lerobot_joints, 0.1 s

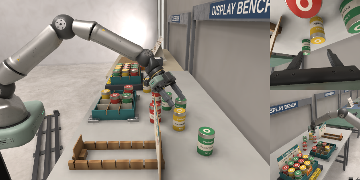R joints -5 49 -21 73 -34 33 -105, 757 -219 136, 40 -60 -69, 83 56 -1, 70. Torso joints 478. Base. Camera 467 -835 449, 18 91 -36, 98 -21 -5
{"j1.pos": -4.6, "j2.pos": 48.7, "j3.pos": -21.5, "j4.pos": 73.3, "j5.pos": -34.4, "j6.pos": 33.3, "j7.pos": -105.1, "grip.pos": 64, "t1.pos": 478.1, "forward.pos": 0.0, "left.pos": 0.0, "turn_left.pos": 0.0}

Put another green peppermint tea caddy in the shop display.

{"j1.pos": 7.6, "j2.pos": 51.5, "j3.pos": -11.1, "j4.pos": 64.3, "j5.pos": -30.2, "j6.pos": 34.9, "j7.pos": -119.9, "grip.pos": 64, "t1.pos": 478.0, "forward.pos": 0.0, "left.pos": 0.1, "turn_left.pos": 0.0}
